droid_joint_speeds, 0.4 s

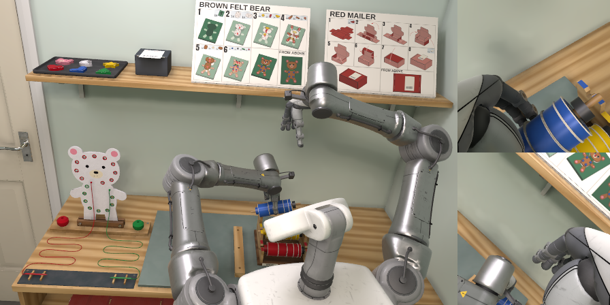R joints 123 59 -62 108 100 -102 78, 533 -91 582, 0 0 -100, 100 0 0, 104, tips 9 -10 133, 25 112 135, 6 113 135, -11 113 131. L joints 104 28 -94 89 84 -52 78, 679 -133 202, -24 -17 -96, -95 27 19, 46, tips 14 -19 134, 26 -81 135, 7 -83 135, -11 -46 60. Torso joints 653. Base. Camera -487 322 1058, 87 -19 -46, -18 -98 7

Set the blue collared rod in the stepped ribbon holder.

[0.01, -0.01, 0.00, 0.00, 0.00, 0.00, 0.00, 0.00, 0.000, 0.000, 0.000, 0.000, 0.000, 0.000, 0.000, 0.000, 0.000, 0.000, 0.000, 0.000, 0.14, -0.70, -0.13, -0.91, 0.06, -0.45, -0.28, 0.69, 0.000, 0.000, 0.000, 0.000, 0.000, 0.000, 0.000, 0.000, 0.000, 0.000, 0.000, 0.000, -0.001, 0.000, 0.000, 0.000]
